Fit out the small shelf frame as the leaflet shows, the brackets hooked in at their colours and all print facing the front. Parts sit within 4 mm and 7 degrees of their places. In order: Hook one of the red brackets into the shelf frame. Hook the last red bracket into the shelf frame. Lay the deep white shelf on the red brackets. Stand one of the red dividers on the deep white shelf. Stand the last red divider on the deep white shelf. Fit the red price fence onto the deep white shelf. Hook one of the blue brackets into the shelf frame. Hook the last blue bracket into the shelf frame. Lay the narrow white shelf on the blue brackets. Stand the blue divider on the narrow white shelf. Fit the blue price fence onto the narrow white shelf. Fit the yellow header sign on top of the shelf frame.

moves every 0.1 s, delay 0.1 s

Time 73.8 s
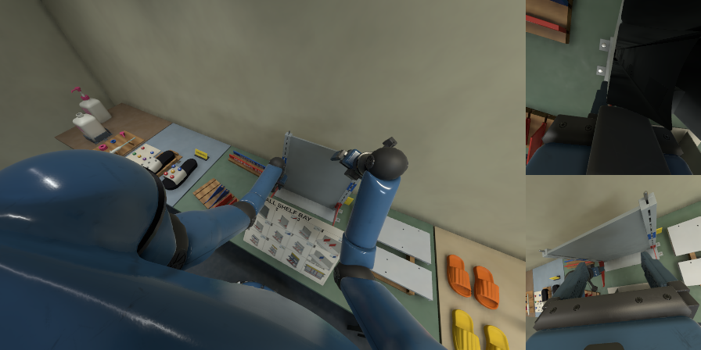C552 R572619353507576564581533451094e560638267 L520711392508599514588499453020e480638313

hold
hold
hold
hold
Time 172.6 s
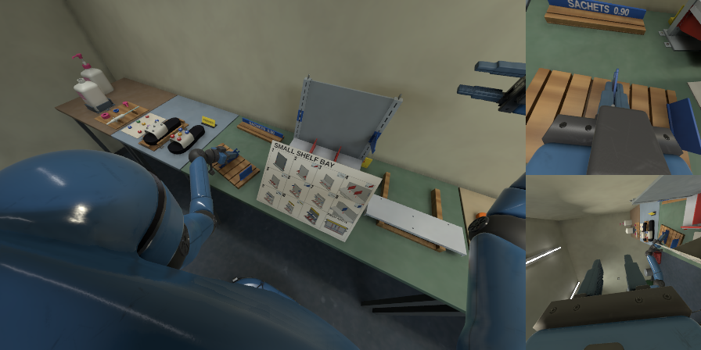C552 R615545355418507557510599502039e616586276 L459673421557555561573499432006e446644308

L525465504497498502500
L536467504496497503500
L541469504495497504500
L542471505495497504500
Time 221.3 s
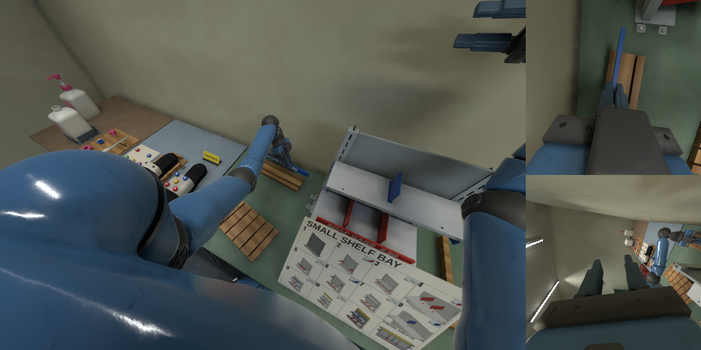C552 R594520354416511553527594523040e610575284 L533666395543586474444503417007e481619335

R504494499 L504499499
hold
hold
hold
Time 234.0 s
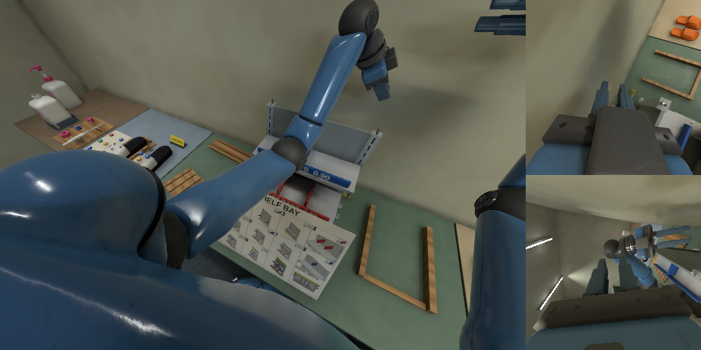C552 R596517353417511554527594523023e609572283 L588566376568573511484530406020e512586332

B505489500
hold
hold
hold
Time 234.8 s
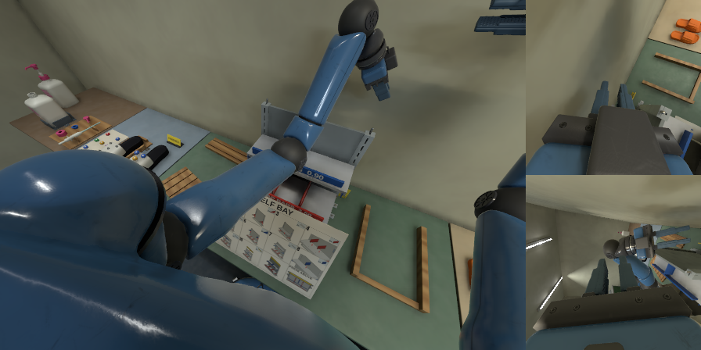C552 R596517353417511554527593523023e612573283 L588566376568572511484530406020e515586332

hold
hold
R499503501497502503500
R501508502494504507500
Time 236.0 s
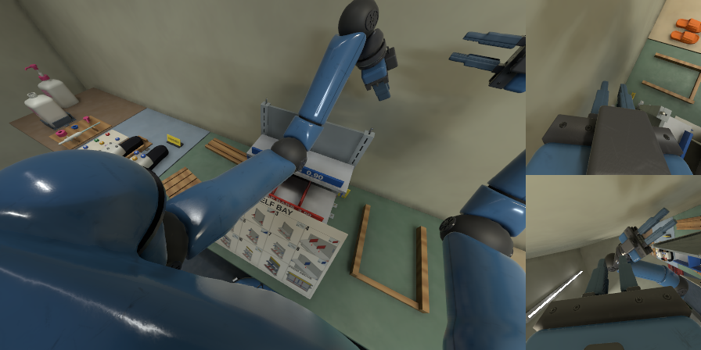C552 R597531356428501570492599490023e609593280 L588566376568572511484530406020e515586332

R502518504490507513500
R502518503489508514500
R501518503489508514500
R501518503489507513500
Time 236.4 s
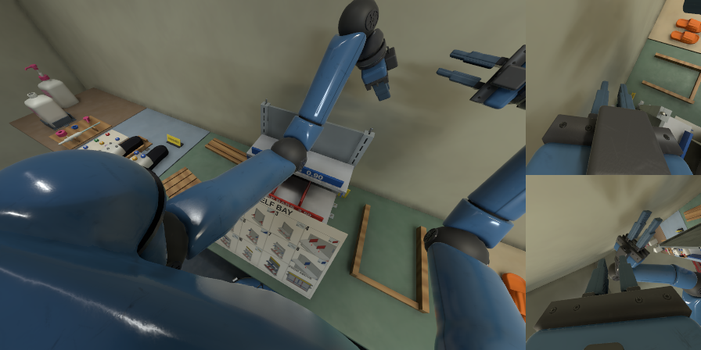C552 R598539357437499578469592477023e606603277 L588566376568572511484530406020e515586332

R502518503489507513500
R502518502489508513500
R502518502489508513500
R502519503489508514500
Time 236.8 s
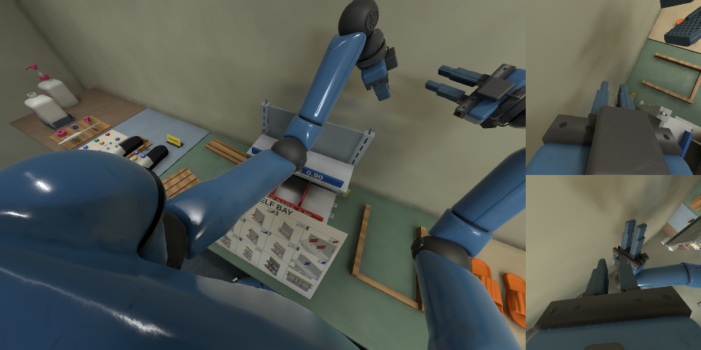C552 R599548359448501585446577466023e601613274 L588566376568572511484530406020e515586332

R502520503490508514500
R501519502490508513500
R501519502489508513500
R502519503489507514500
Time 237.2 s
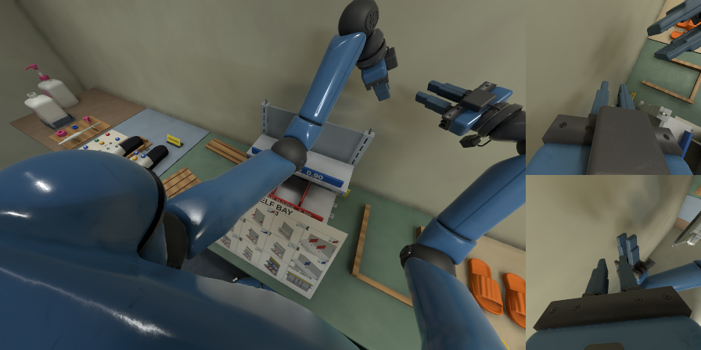C552 R600556360457505590430561463023e598618272 L588566376568572511484530406020e515586332

R502519503489507514500
R502519502489508513500
R501520501489508513500
R501520501490508513500
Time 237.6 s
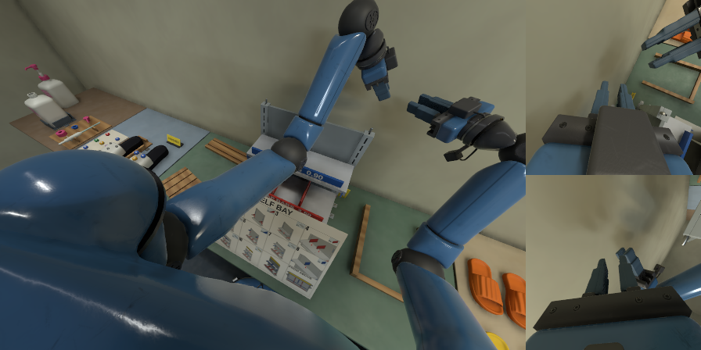C552 R601564361466512593415538464023e594623270 L588566376568572511484530406020e515586332

R501520502490508513500
R501520502489508514500
R501520501489508514500
R501520501489508513500
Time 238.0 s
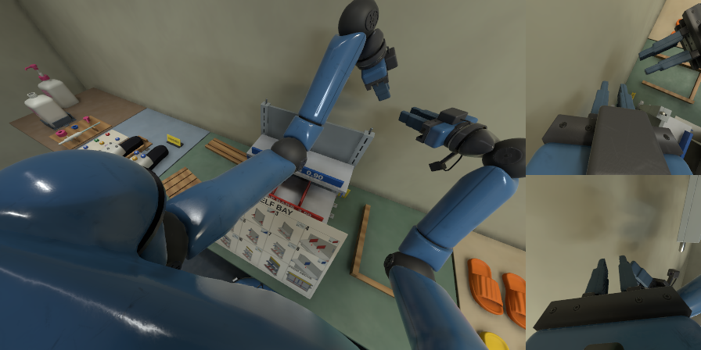C552 R602573362474521594405513471023e591626269 L588566376568572511484530406020e515586332

R501520501489508513500
R501520501490508513500
R500521501490508513500
R500521501489508514500
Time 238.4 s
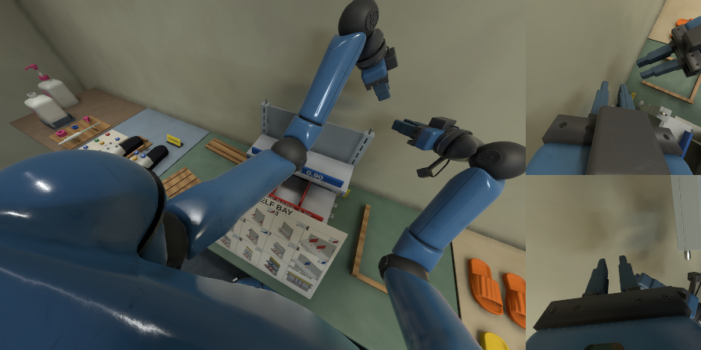C552 R602583362480531593402490483023e588628269 L588566376568572511484530406020e515586332

R500520501489509514500
R500520500490509513500
R500520500490508513500
R500520500489508513500
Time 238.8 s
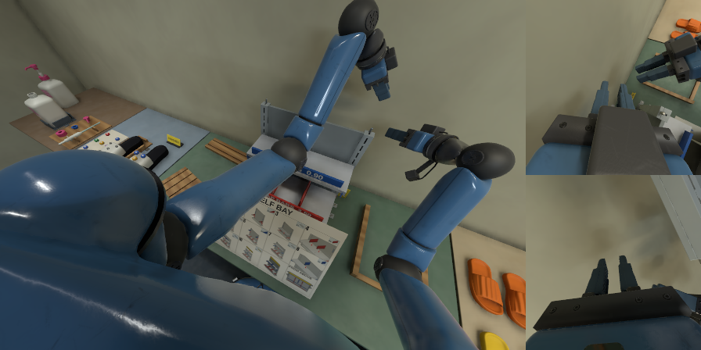C552 R602592363485542589405468499023e585630268 L588566376568572511484530406020e515586332

R499520500489508513500
R499520500490508514500
R499521500490509514500
R499520500489509513500
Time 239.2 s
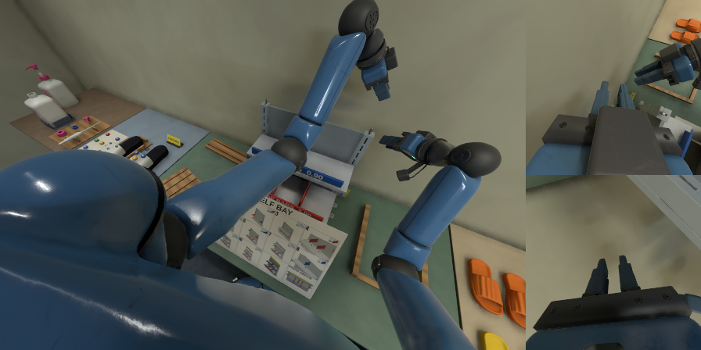C552 R602601363485553583415450517023e584630269 L588566376568572511484530406020e515586332

R499520500489508513500
R499519500490508513500
R499518499491507512500
R499514499492506510500
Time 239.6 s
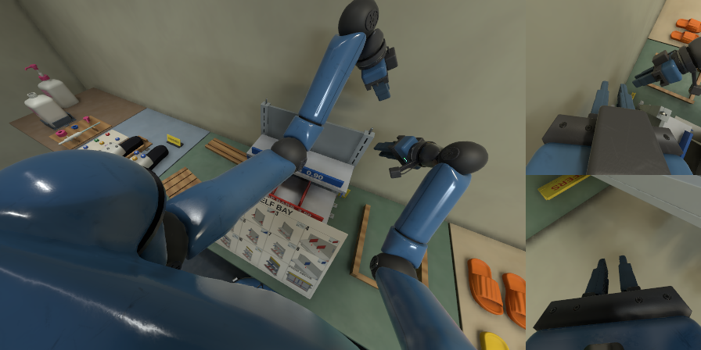C552 R601610363484563576429439536023e583630270 L588566376568572511484530406020e515586332

R499510499494505507500
R499506500497503504500
R499503500
hold
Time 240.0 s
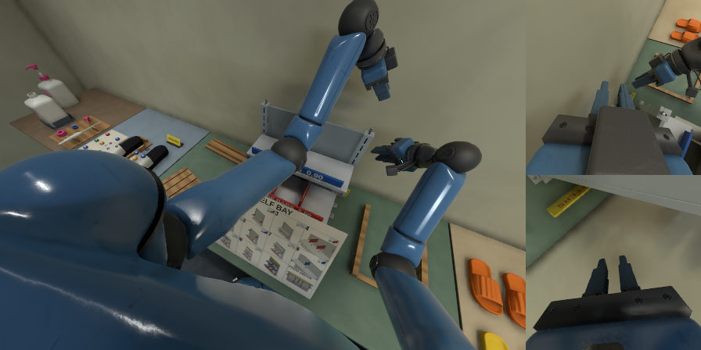C552 R601614363482567572438435544023e583630270 L588566376568572511484530406020e515586332

hold
hold
hold
R501499500
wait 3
R500504500497502503500
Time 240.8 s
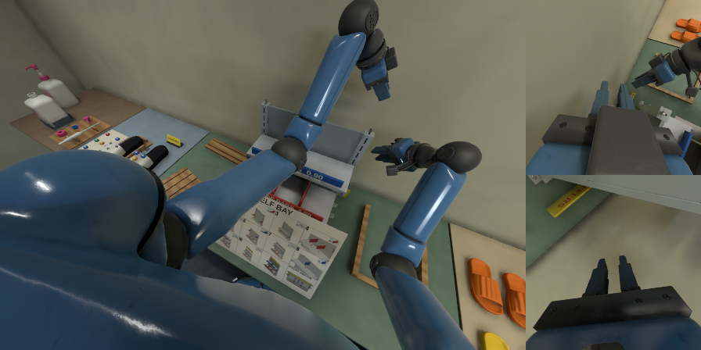C552 R601614363482567572438435544023e583630270 L588566376568572511484530406020e515586332

R499509500495504506500
R498514499493506509500
R498517499491508511500
R498518499490508513500
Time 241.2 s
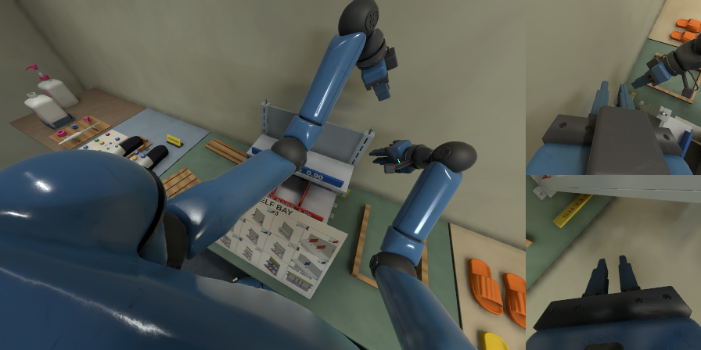C552 R601619363480571568448434554023e583629270 L588566376568572511484530406020e515586332

R498518499490508513500
R498518499490509512500
R497518499490509512500
R497518499490508513500
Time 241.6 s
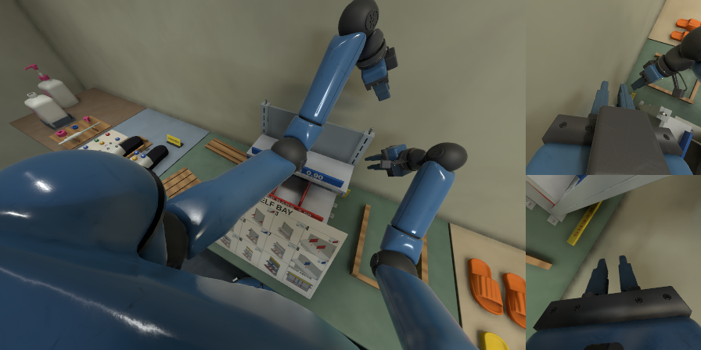C552 R600627363474576559469435570023e583629271 L588566376568572511484530406020e515586332

R497518499490508513500
R497518499490508512500
R497517499490508512500
R497517499490509513500
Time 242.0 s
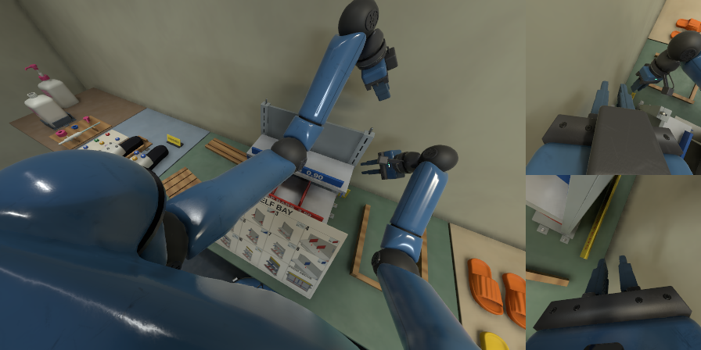C552 R599635363466579551491443582023e584628272 L588566376568572511484530406020e515586332

R497517499490509512500
R497517499490508512500
R497517499490508512500
R497517499490509512500
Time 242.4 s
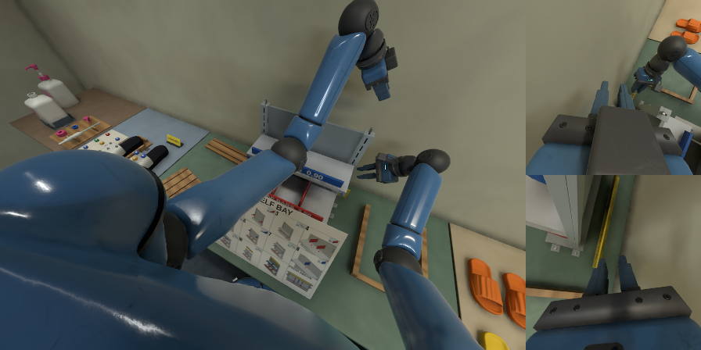C552 R597643362457579544512457589023e585626272 L588566376568572511484530406020e515586332

R496516500490509513500
R497516500491508513500
R497516499491508512500
R497516499490509512500
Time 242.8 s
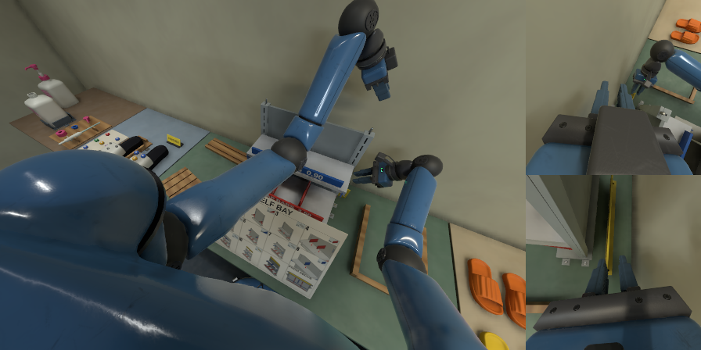C552 R596651362447576538530475592023e587625273 L588566376568572511484530406020e515586332

R497515499490509512500
R497514499492507510500
R498512499493506508500
R498507500495505506500
